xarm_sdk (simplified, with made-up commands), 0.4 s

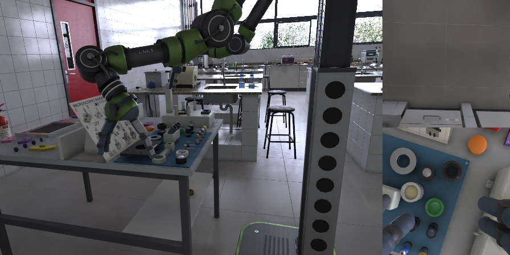R 646 -223 263, 26 13 -96, 45 -89 0, 64, tips 0 -41 145, 12 40 147, -12 40 147. L 443 594 201, 0 0 -100, -100 0 0, 126, tips 0 75 145, 12 -74 147, -12 -74 147. Base. Camera 64 1146 438, 32 -91 -27, -95 -32 -4
right.set_servo_cartesian([646.1, -222.5, 263.3, 179.9, -16.7, 26.7])
right.set_gripper_position(430)
right.move_thumb(0.0, -41.0, 145.1)
right.move_index(11.5, 39.8, 146.5)
right.move_middle(-11.5, 39.8, 146.5)
left.set_servo_cartesian([442.5, 593.7, 201.4, 179.9, -0.1, -90.0])
left.set_gripper_position(850)
left.move_thumb(0.0, 75.2, 145.4)
left.move_index(11.5, -74.1, 146.5)
left.move_middle(-11.5, -74.1, 146.5)
base.move(0.0, 0.0, 0.0)

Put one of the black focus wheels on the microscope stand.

right.set_servo_cartesian([645.2, -223.1, 254.9, 179.9, -16.7, 26.7])
right.set_gripper_position(435)
right.move_thumb(0.0, -41.3, 145.1)
right.move_index(11.5, 40.6, 146.6)
right.move_middle(-11.5, 40.6, 146.6)
left.set_servo_cartesian([442.6, 592.9, 192.1, 180.0, -0.1, -90.0])
